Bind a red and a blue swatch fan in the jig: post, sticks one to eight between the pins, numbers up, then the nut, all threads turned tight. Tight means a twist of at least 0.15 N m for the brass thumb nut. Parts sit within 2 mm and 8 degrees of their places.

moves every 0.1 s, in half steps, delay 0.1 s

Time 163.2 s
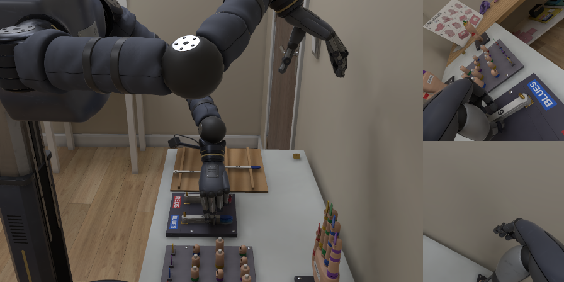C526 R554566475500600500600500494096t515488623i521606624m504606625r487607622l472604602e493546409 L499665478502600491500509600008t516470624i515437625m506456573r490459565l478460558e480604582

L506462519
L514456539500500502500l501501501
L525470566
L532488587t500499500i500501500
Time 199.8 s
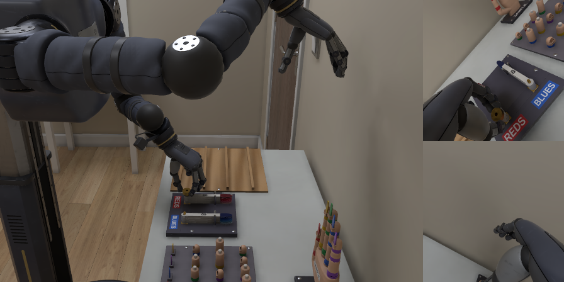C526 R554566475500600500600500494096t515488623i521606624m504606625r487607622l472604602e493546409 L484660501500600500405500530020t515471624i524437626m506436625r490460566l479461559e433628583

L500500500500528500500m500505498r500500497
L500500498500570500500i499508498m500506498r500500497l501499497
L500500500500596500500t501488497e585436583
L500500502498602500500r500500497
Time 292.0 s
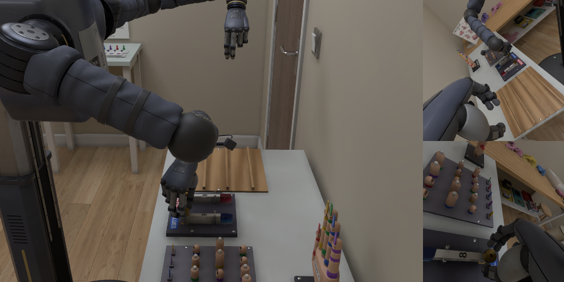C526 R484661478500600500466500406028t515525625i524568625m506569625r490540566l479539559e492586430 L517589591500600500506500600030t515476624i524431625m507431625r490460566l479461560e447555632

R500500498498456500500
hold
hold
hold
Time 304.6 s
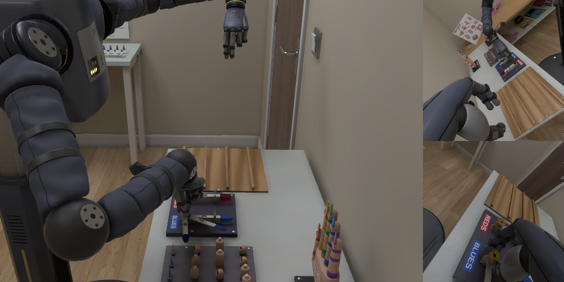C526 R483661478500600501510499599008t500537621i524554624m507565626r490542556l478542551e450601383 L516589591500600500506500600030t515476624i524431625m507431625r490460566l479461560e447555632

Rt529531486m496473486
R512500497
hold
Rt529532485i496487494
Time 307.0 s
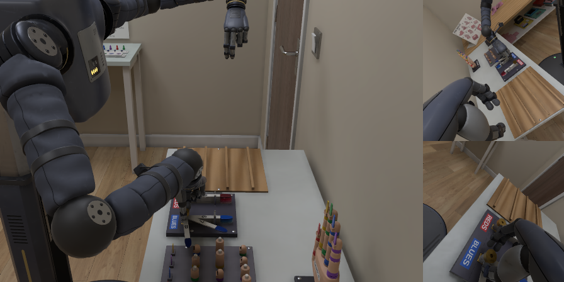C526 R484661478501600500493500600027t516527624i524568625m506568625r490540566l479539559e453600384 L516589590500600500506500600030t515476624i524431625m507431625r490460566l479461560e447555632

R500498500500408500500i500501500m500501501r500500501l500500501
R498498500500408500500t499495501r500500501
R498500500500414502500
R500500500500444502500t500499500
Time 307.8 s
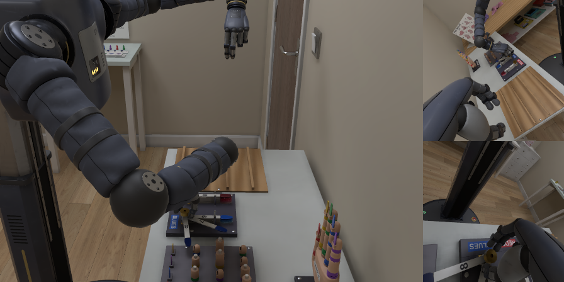C526 R484661478500600500420500560028t515525624i524568625m506568625r490540566l478539560e471597398 L516589591500600500506500600030t515476624i524431625m507431625r490460566l479461560e447555632

R500500502t500502500i500499500m500499500
R500500504500502500500t501505499i500498500m500497499
Rt500503500m500497500
Rt500503500i500496500m500495500
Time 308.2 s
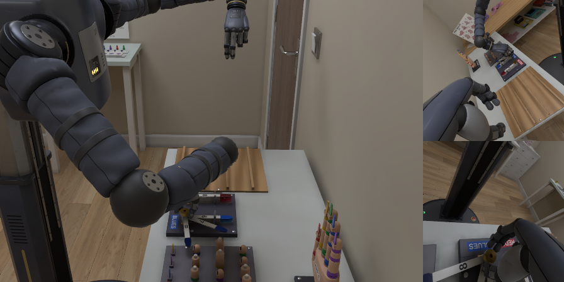C526 R484661478500600500420500560024t515527624i524567625m506566625r490540566l478539560e471597398 L517589591500600500506500600030t515476624i524431625m507431625r490460566l479461560e447555632

Rt500498500
Rt500498500i500496500m500495500
Ri500496500m500499500
Ri500496500
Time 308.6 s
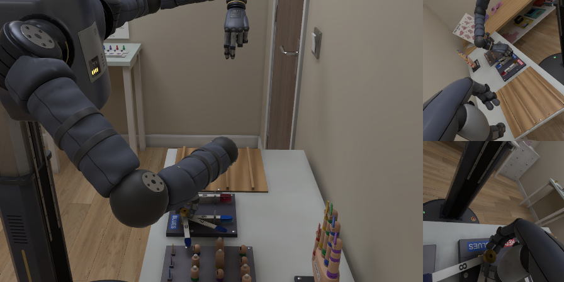C526 R484661478500600500420500560021t515526624i524562625m506562626r490540566l478539560e471597398 L516589591500600500506500600030t515476624i524431625m507431625r490460566l479461560e447555632

Ri500496500m500501500
Rt501508499i499497499m500495499r500500499
Rt501517496i499493498m499491497r500500497l501500497
R502500500500506500500i499493497
R502500500500534500500t501518495i499491497m499491496r500500497
R500502498500566500500t501520493i498490496m500489495r500500497l501501497
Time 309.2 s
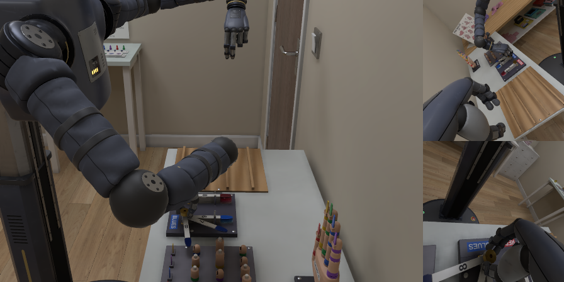C526 R484661478500600500421500562017t515529624i524560625m506561625r490540564l479539557e471597398 L516589591500600500506500600030t515476624i524431625m507431625r490460566l479461560e447555632

R500502498500580498500t503523492i497489496m500487494
R502500498500582498500r500500497
R502500500500582500500t508525491i497488495m499485493r500500497l500500498
R504500500500578500500t511528489i497486494m499483491l500500498
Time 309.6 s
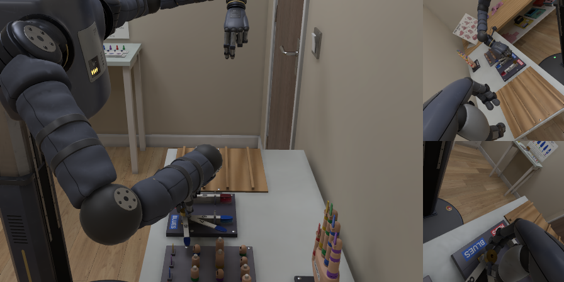C526 R484661478500600500465500594015t510531623i524559625m507562625r490540561l479540555e460599388 L516589590500600500506500600030t515476624i524431625m507431625r490460566l479461560e447555632

R506500499500548500500t513529488i497486494m499481490r500501497l500500498
R506500497500518500500t515529488l500501498
Rt513527490i497487495m497485493
Rt513530487i497485494m495484492r499501499l500501499
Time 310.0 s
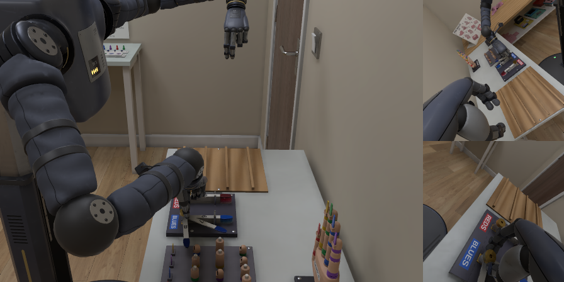C526 R484661478500600500502500600014t510530623i524559625m510560624r490541557l479540552e453600384 L516589591500600500506500600030t515476624i524431625m507431625r490460566l479461560e447555632

Rt513530487l500501499
Rt514530487r500501499
Rr500502499
R498500500500500500500i497482493m499486493
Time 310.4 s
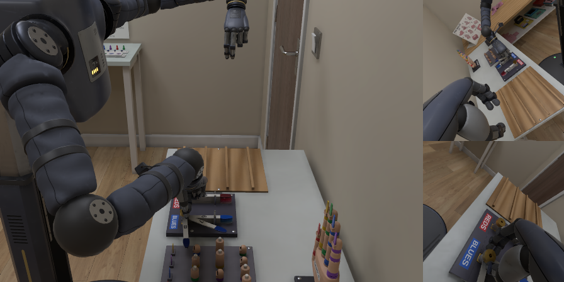C526 R485661478500600500502500600013t511531623i524561625m506559624r490542556l478541551e453600384 L516589591500600500506500600030t515476624i524431625m507431625r490460566l479461560e447555632

Ri496479491m500493497
Rt508521492i497484494m500495498
Rt503507498i499494498m500499499
Rt499499500i501500500m500502500r500499500
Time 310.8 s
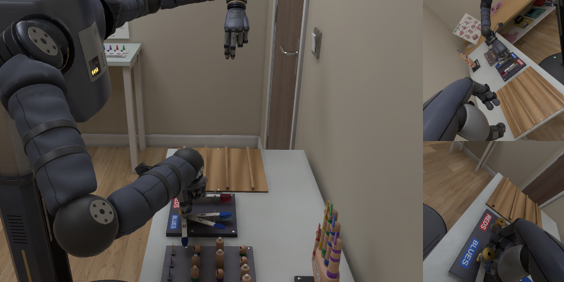C526 R485661478500600500502500600011t514532623i523563626m505553622r490543556l478542551e453600384 L517589590500600500506500600030t515476624i524431625m507431625r490460566l479461560e447555632

Rt500498500i500502500m500503500
Rt500497500i500503500m500504501
Rt500496500i499504500m500505501
Rt501493501i499505500m501512502r500499504l501498502
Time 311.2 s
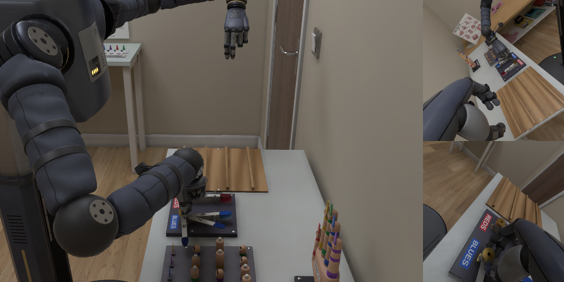C526 R484661478500600500502500600016t513530623i524565626m505556622r490542556l478542550e453600384 L517589591500600500506500600030t515476624i524431625m507431625r490460566l479461560e447555632

Rt502493501m501514502l500498505
Rt502496501i500502500m502512502r500499507l500499504
Rt501500501m501504501r500499505l500499506
Rm500499501r500500504
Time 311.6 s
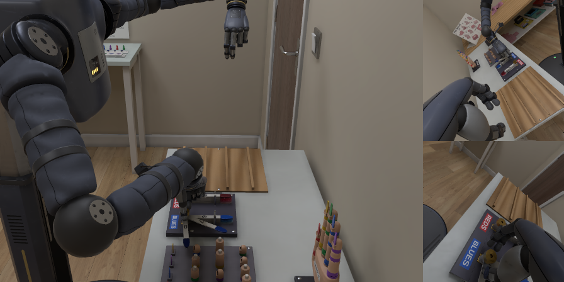C526 R484661478500600500502500600032t515523624i523570626m506570625r490541560l478540554e453600384 L516589591500600500506500600030t515476624i524431625m507431625r490460566l479461560e447555632

Rr500500502l501500504
Rt500502500r500500502
hold
hold
R500500498t500504499i500497499m500498499
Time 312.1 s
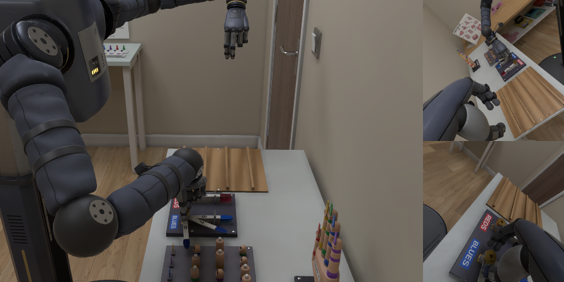C526 R484661478500600500502500600030t515524625i524570626m506569626r490541565l479539560e453600384 L516589591500600500506500600030t515476624i524431625m507431625r490460566l479461560e447555632

R500500496t500508499i500495499m500496499r500500499l500500498
R500500496t501511497i499493498m500494498r500500497
Rt501510498l501500497
Rt501508498i499495499m500496499r500500497
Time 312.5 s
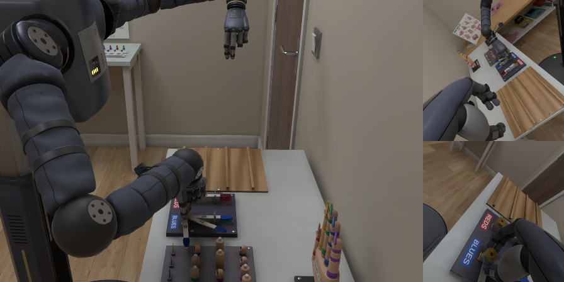C526 R484661478500600500502500600019t515531623i523565625m506565624r490540564l479539558e453600383 L516589591500600500506500600030t515476624i524431625m507431625r490460566l479461560e447555632

Rr500500497l501500498
R500498502500500498500l500500498
Rt500508498m500496499r500500497l500500498
R498500504i500495499l500500498
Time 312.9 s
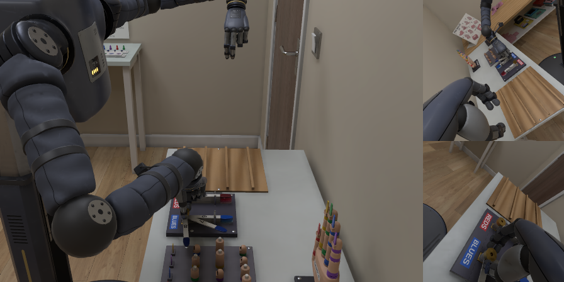C526 R484661478500600500502500600018t515531624i523564625m506564624r490540561l479540555e453600383 L516589591500600500506500600030t515476624i524431625m507431625r490460566l479461560e447555632

Rr500501497l500500498
hold
Rt501510497l500501498
Rt501509498r499501498
R500500500t500507498i499497499m500498499r500501499
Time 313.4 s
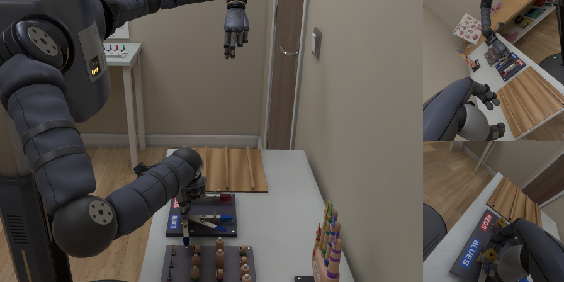C526 R484661478501600499502501600018t515531624i524563625m506564624r490541557l479540552e453600384 L517589590500600500506500600030t515476624i524431625m507431625r490460566l479461560e447555632

Rt500502500i500499500m500499500r500500501l500499501
Rt500499500i500501500m500501500l500499501
Rt500498500i500502500m500502500
Rt500497500i500504500m500504500
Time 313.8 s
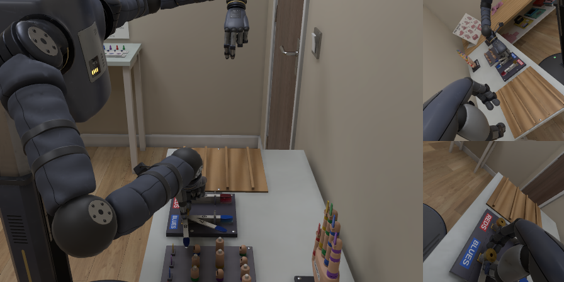C526 R484661478501600500502500600021t515529624i524564625m506564625r490541558l478540553e453600384 L516589591500600500506500600030t515476624i524431625m507431625r490460566l479461560e447555632

Ri500503500m500503500
hold
Rt500499500m500501500r500499502l501500502
Rt500498500i500501500l501500503
Rm500501500l501499503
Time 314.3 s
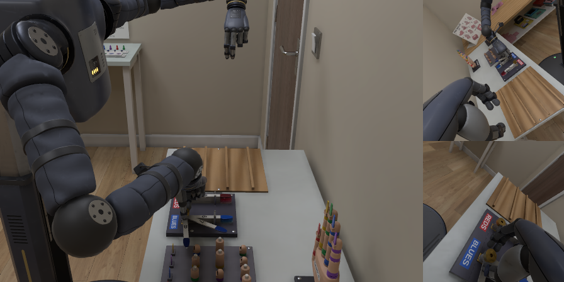C526 R484661478501600500502500600026t515527624i524567625m506568625r490541558l478540553e453600384 L516589591500600500506500600030t515476624i524431625m507431625r490460566l479461560e447555632

Ri500501500r500500502l500499503
hold
Rr500500502l500500502
R500498500i500501501m500501501r500500502l500500502 L500502496
R500488500 L494512479500504500500
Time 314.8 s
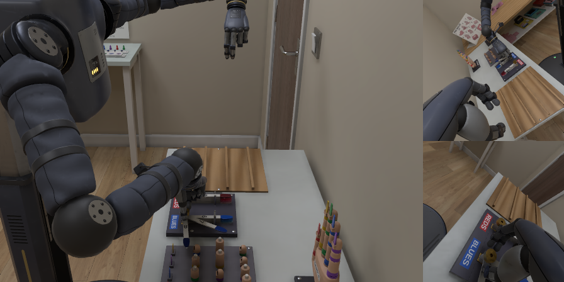C526 R484661478501600500502500600029t515525624i524568625m506569625r491540562l479538557e453600384 L516589591500600500506500600030t515476624i524431625m507431625r490460566l479461560e447555632

R502474496r500500502 L487524457500508500500
R504458479r499500502l500501501 L481536436500514500500
R510446461 L477544422500518498500
R514442440r500500502 L477548414500520500500
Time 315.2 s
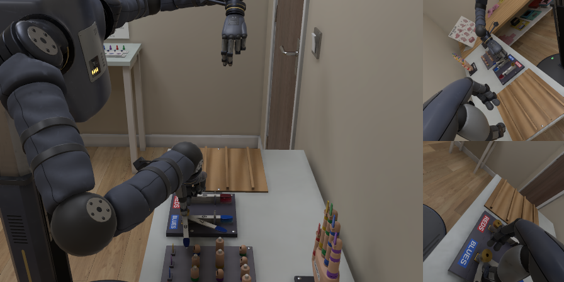C526 R485656476501600500502500600030t515525624i524569626m506570626r490540564l478539559e453597381 L514594582500600500512500599030t515476624i524431625m507431625r490460566l479461560e448556631

R518440426 L474550412498520500500
R519440419r500500501 L475550414498520500500
R519440419500502502500 L475550414500520500500e538524482
R518440422 L477550414500520500500e542524479
